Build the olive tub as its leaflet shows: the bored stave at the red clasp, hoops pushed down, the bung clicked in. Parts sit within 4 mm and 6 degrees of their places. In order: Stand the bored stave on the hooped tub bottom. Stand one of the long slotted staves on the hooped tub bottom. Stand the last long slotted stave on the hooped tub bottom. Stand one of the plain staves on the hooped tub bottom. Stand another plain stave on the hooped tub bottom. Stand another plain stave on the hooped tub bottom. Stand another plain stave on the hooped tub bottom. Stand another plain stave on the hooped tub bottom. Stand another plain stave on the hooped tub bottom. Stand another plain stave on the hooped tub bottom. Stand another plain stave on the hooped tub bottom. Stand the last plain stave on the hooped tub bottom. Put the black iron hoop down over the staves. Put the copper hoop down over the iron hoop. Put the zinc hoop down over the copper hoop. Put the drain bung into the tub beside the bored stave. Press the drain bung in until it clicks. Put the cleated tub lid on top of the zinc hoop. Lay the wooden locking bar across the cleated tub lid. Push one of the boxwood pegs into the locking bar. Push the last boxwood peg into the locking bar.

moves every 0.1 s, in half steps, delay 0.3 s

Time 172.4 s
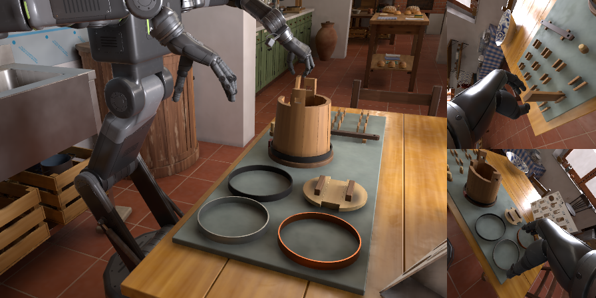C525 R489557447500600500600500509096t515488623i521606624m504606625r487607622l472604602e389512428 L574583612510593536409494541030t515476624i524431625m506431625r490460566l479461560e512511672

L498512501t500494500i500505500m500504501
L498526501t500489500i500511500m500510501
L497532499t500489500i500512500m500511500
L497530499500498500500t500496499i500502499m500502499
L498518501t500501500i500501500m500502500
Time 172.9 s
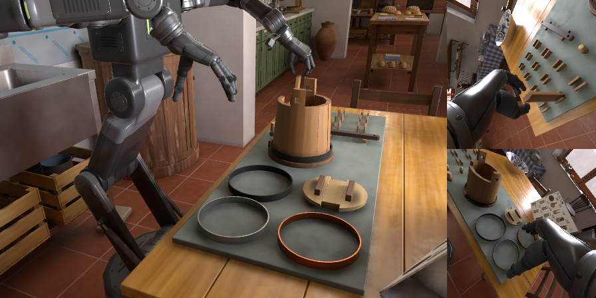C525 R489557447500600500600500509096t515488623i521606624m504606625r487607622l472604602e389512428 L574583612510593536409494541028t515475624i524431625m506432625r490460566l479461560e512511672

Lt501496499i500503499m500502499
L500500500t501491498i499507499m500506499r500499498l500500498
Lt501485496i499508498m500508497r500500497
Ll501500497
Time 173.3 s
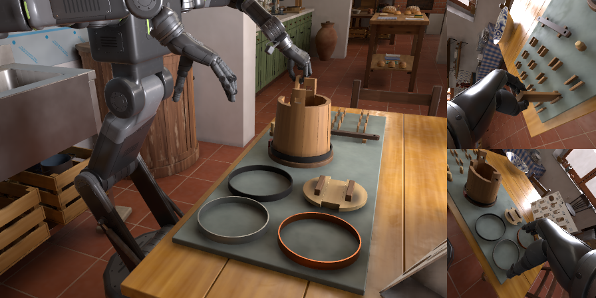C525 R489557447500600500600500509096t515488623i521606624m504606625r487607622l472604602e389512428 L573589612510593537409493541014t515467624i524439625m506439625r490460566l479461560e514512670

Lt501486495i499507497r500500497
L500496500r500500497l501499497
L500482500
L500464500r500500497l500500498
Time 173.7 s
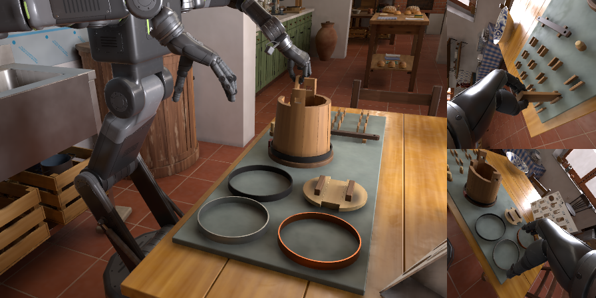C525 R489557447500600500600500509096t515488623i521606624m504606625r487607622l472604602e389512428 L573589612510593537409494541009t515466624i524442625m507442625r490460563l479461557e514512670

L499452498i498507498m499507497l500500498
L496448493500502500500
L488448470500504500500r500499497l500499498
L477452442499508498500
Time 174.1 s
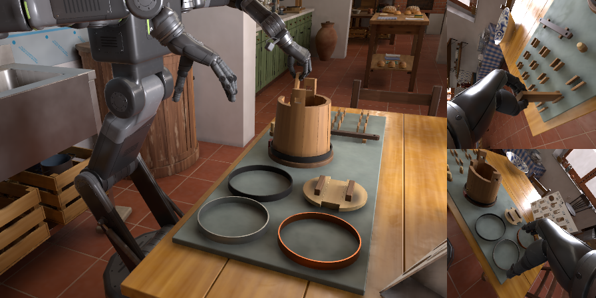C525 R489557447500600500600500509096t515488623i521606624m504606625r487607622l472604602e389512428 L573585612510593537409493541009t515466624i524442625m507441625r490460560l479460555e513512671

L466462418499512498500
L461474409499514498500r500499499l500499499e546480456
L458482404499514498500e554478445
L459486402498514497500e557484434
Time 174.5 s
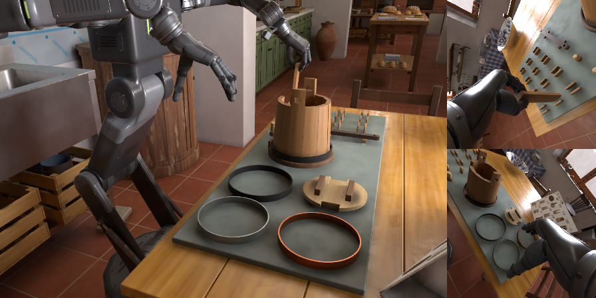C525 R489557448500600500600500509096t515488623i521606624m504606625r487607622l472604602e389512428 L570575604512593536411495544009t515465624i523441625m506442625r490459557l478459552e514510671

L455492403499514498500r499499499l500500499e558486427
L456494405499514498500
L455496403497514499500
L454504404497512499500
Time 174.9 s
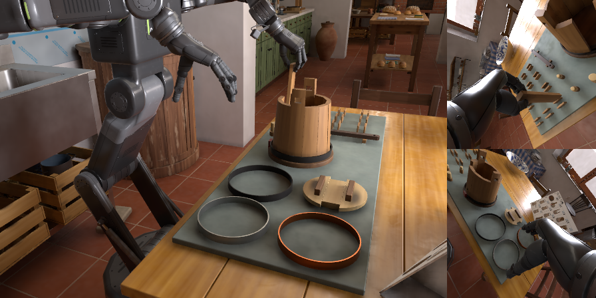C525 R489557447500600500600500509096t515488623i521606624m504606625r487607622l472604602e389512428 L562572584518593534415497553009t515465624i523441625m506442625r490458557l478458552e524507660

L455506406496512497500e543500405
L456512408496514497500e537502402
L462518411499512498500e530508398
L470524418497510499500e523516409
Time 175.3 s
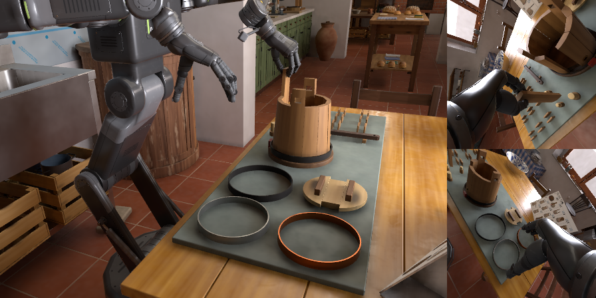C525 R489557447500600500600500509096t515488623i521606624m504606625r487607622l472604602e389512428 L554571566521593531420498560009t515465624i523441625m506442625r490458556l478458551e536506642

L490526437
L507520459
L511512483500502500500
L505504497
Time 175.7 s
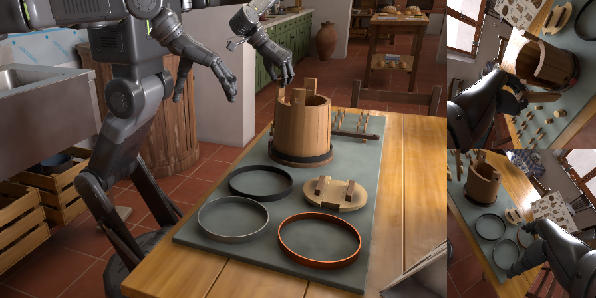C525 R489557447500600500600500509096t515488623i521606624m504606625r487607622l472604602e389512428 L546575547525593528425500567009t515465624i523441625m506442625r490458556l478458551e542507622

hold
hold
hold
hold
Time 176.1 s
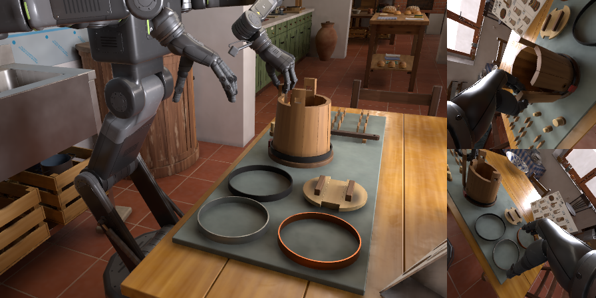C525 R489557447500600501600500509096t515488623i521606624m504606625r487607622l472604602e389512428 L548579541525593527427500568009t515465624i523441625m506442625r490458556l478458551e543509616

L499498503
L498498505
hold
hold
hold
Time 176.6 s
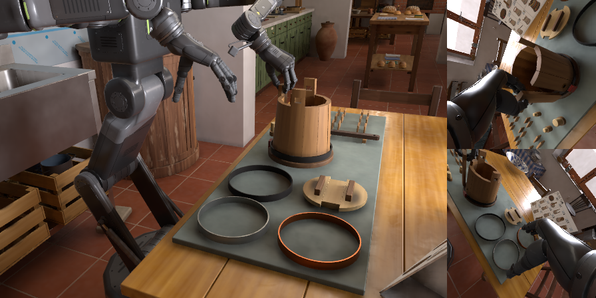C525 R489557447500600501600500509096t515488623i521606624m504606625r487607622l472604602e389512428 L547579541525593527427500568009t515465624i523441625m506442625r490458556l478458551e543509616

L503502496497502499500
L504508491496504497500
L504506491494502501500
L502500495491502505500
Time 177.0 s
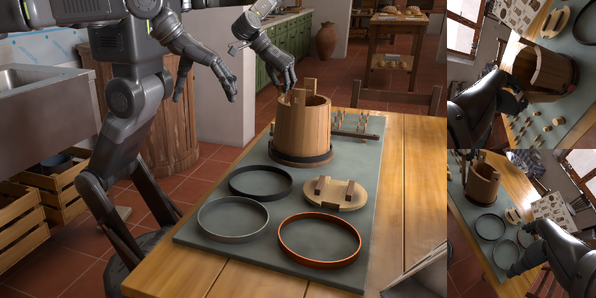C525 R489557447500600501600500509096t515488623i521606624m504606625r487607622l472604602e389512428 L547579542525593527427500568009t515465624i523441625m506442625r490458556l478458551e543509617

L499498498491512500500
L497500499493522495500
L497500499495528491500
L499500498498528492500
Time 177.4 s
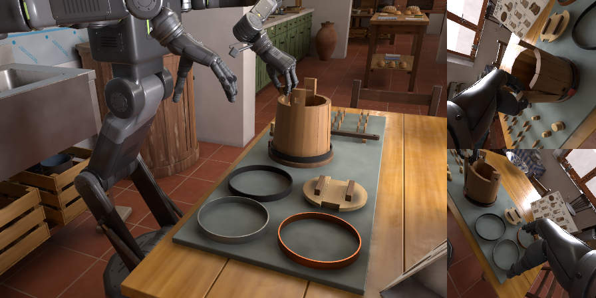C525 R489557447500600501600500509096t515488623i521606624m504606625r487607622l472604602e389512428 L548580539525594523428502569009t515465624i523441625m506442625r490458556l478458551e543511617

L502504495503518496500t500487496r500499500
L506510490508506502500e505492481
L509516488513500507500e505486468
L509516488514500508500e504492466
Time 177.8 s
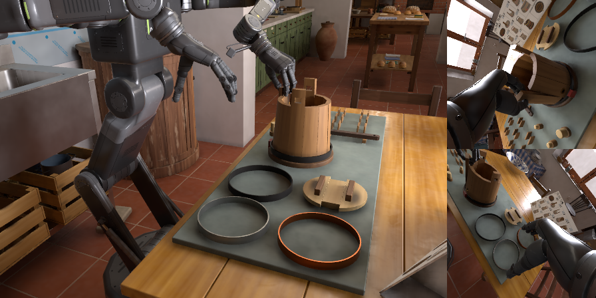C525 R489557447500600501600500509096t515488623i521606624m504606625r487607622l472604602e389512428 L548580538532594516439507579009t515465624i523441625m506442625r490458556l478458551e542511623

L507518492511500508500e503500477
L503518498e502506483
L501512502501500502500e501506493
hold
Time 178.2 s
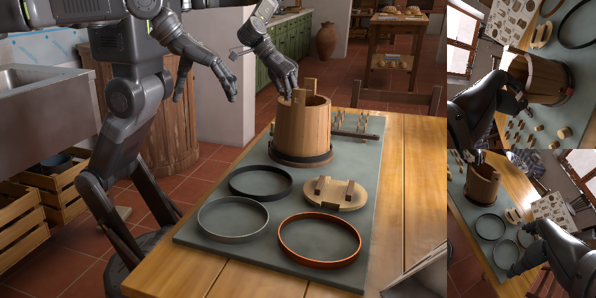C525 R489557447500600501600500509096t515488623i521606624m504606625r487607622l472604602e389512428 L550583536530593522444499583009t514466624i523441625m506441625r490457556l478458551e543510617

hold
L499500503500500500500
hold
hold
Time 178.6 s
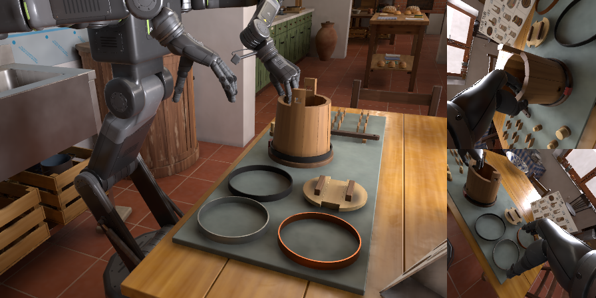C525 R489557447500600501600500509096t515488623i521606624m504606625r487607622l472604602e389512428 L550586535528593524444496582009t514466624i523442625m506442625r490457556l478458551e543511616

Lt500493498i500504499m500503499
Lt501500500i500501500m500501500
Lt500501500i500499500m500499500
Lt500501500i500498500m500498500
Lt500502500i500497500m500497500
Lt500502500i500497500m500497500
Lt500508500i500492500m500491500r500501504l500501503
Li500492500
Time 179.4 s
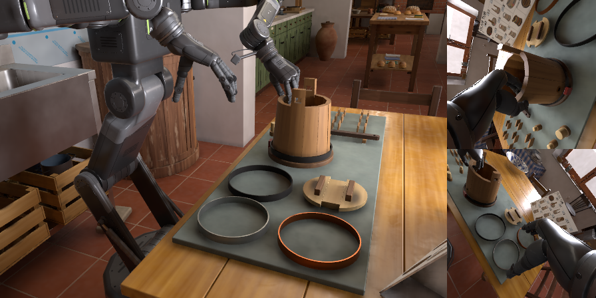C525 R489557447500600501600500509096t515488623i521606624m504606625r487607622l472604602e389512428 L550586535528593524444496582013t514468624i523440626m506440625r490457556l478458551e543511616

Li500494500r500502507l501502506
Lr500500504l501500504
Lr500499503
Lt501500500r500500502l500500502
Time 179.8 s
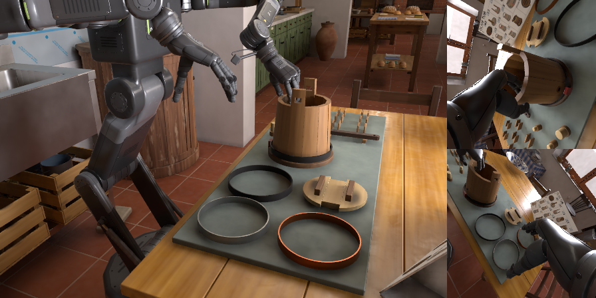C525 R489557447500600501600500509096t515488623i521606624m504606625r487607622l472604602e389512428 L550586535528593524444496582028t514475624i524432626m506431625r490458559l478459553e543511616

hold
hold
L499490503r500501501l501500501
L499478503
L501468502r500501501
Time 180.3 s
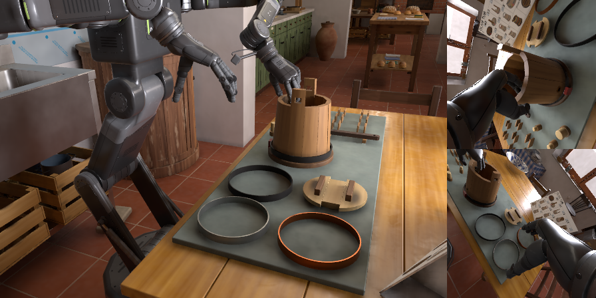C525 R489557447500600501600500509096t515488623i521606624m504606625r487607622l472604602e389512428 L550586535528593524444496582030t515476624i524431626m506430626r490459564l478460558e543511615

L502464503r500500501l500501501
L499472503r500500501
L499486503
L499496503
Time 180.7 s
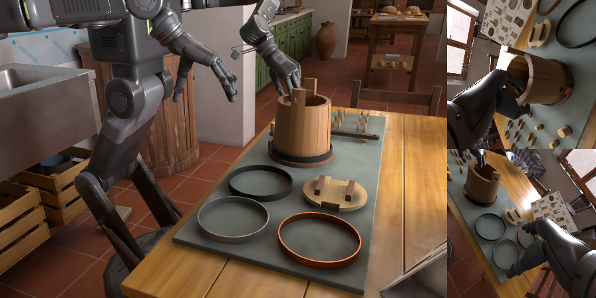C525 R489557447500600501600500509096t515488623i521606624m504606625r487607622l472604602e389512428 L550582535528593524444496583030t515476624i524431626m506430626r490460565l479460559e543509616

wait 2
Lt500501500i500498500m500501499
Lt500509502i499489502m499509494
Lt500522502i496476502m499522478
Lt500531500i496469499m500522463
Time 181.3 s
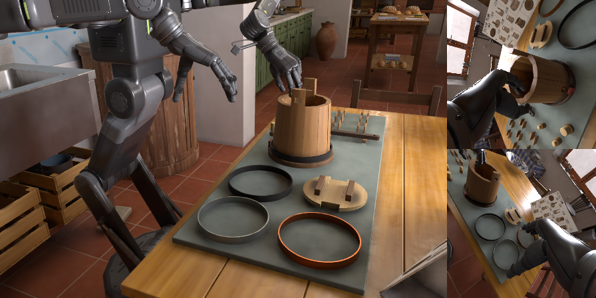C525 R489557447500600501600500509096t515488623i521606624m504606625r487607622l472604602e389512428 L550579535528593524444496582030t515476624i524431626m506430626r490460566l478461560e543507617

Lt500528497i494475496m501516459
Li498486496m501505474
Li496495498m501502489
Lm500500494
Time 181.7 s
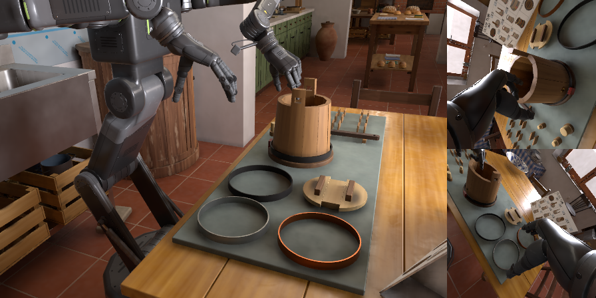C525 R489557447500600501600500509096t515488623i521606624m504606625r487607622l472604602e389512428 L550579535528593524444496582057t515501626i520403627m505454596r490460566l478461560e543507617

Lm500500496
hold
Ri499500500m500493500r500499500
Ri497500500m500467494r500480501l501492504
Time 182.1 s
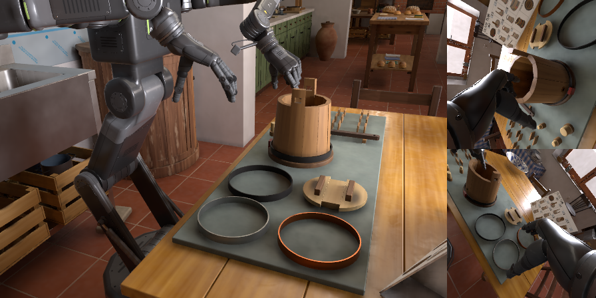C525 R489557447500600501600500509096t515488623i521606624m504606625r487607622l472604602e389512428 L550579535528593524444496582071t515512623i516395624m506457577r490460566l478461560e543507617

Ri495500500m501444473r501448487l503463506
Ri495500500m502448456r502437457l507439486
Rm502470460r502456447l507444457
Rm501491477r502484459l505472452 L499498503
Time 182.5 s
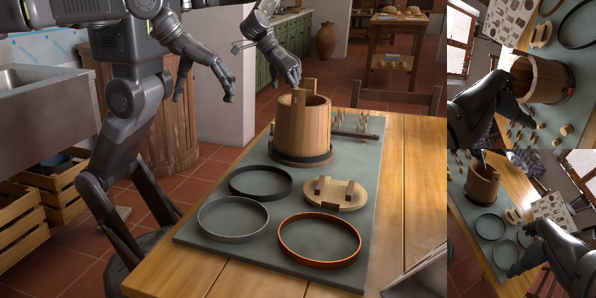C525 R489557447500600501600500509093t515488623i519606624m504586623r487595623l472600605e389512428 L550579535528593524444496582072t515512623i515395624m506456574r490460566l478461560e543507617

Rm501497491r501498486l501496471
Rm500500494r500500498l500501493
Rr500500498l500500498
Rr500501496l500500498
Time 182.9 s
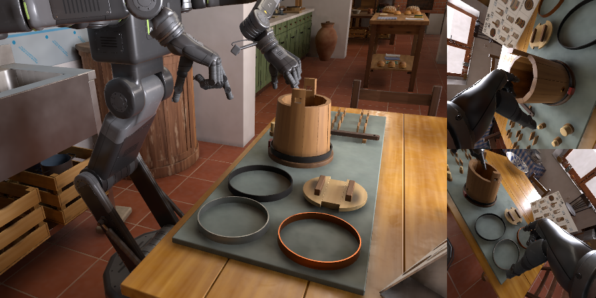C525 R489557447500600501600500509072t515488623i515605624m506544579r490540570l479538565e389512428 L550579535528593524444496582072t515512623i515395624m506456574r490460566l478461560e543507617

Rl500500498
hold
hold
hold
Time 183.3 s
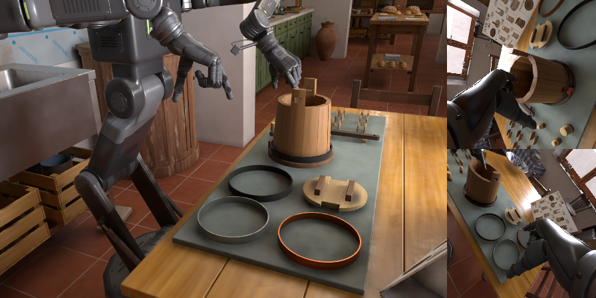C525 R489557447500600501600500509072t515488623i515605624m506544574r490540567l479539560e389512428 L550579535528593524444496582072t515512623i515395624m506456574r490460566l478461560e543507617

hold
R507510505503504501500 L497484490497496502500
R517522506506506499500 L494470476493490504500
R526536506509510500500 L487450457488484507500
R531544506511512499500 L481440444483478510500e500474454
R536552507512514498500 L476438436478474510500e500476450
R539556508512514498500 L472450433479474512500
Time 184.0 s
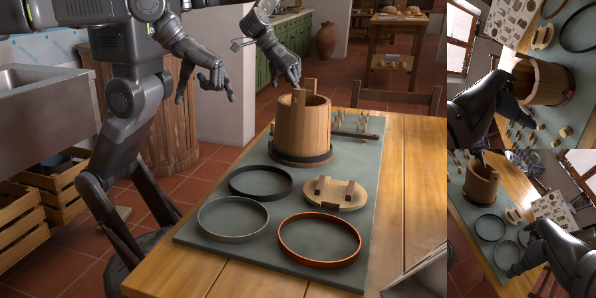C525 R491559448500600503600500507072t515488623i515605624m506544574r490540566l479539560e390512427 L549576533526594523441497581072t515512623i515395624m506456574r490460566l478461560e543506615

R541560507515516498500 L468474433480474513500
R541562507515516498500 L466500434480474513500
R541566507515516498500 L465532437480472513500
R540566505514514497500 L467556441480472513500
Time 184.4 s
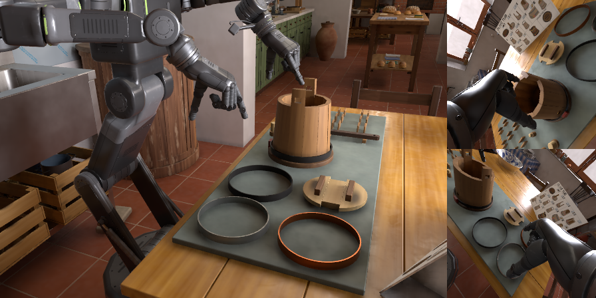C525 R497568449501599510600499499072t515488623i515605624m506544574r490540566l479539560e397515425 L545566521517597514430502571072t515512623i515395624m506456574r490460566l478461560e543503605

R537566505514514497500 L468574451479474512500e489558444
R537568505514514497500e541528500 L469586457479474512500e487568452
R532568505512512498500 L473590464481476511500e484576463
R531566503512512498500 L476592470483478510500e481578470
